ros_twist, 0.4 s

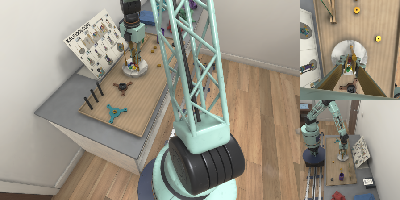R 719 -233 80, 0 0 -100, -94 -34 0, 14. Base. Camera 37 166 718, 46 -35 -82, -61 -79 0

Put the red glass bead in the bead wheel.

twist: {linear: {x: 0.000, y: 0.000, z: -0.005}, angular: {x: 0.00, y: 0.00, z: 0.00}}
gripper: {position: 0.010}
cmd_vel: {linear: {x: 0.000, y: 0.000}, angular: {z: 0.000}}
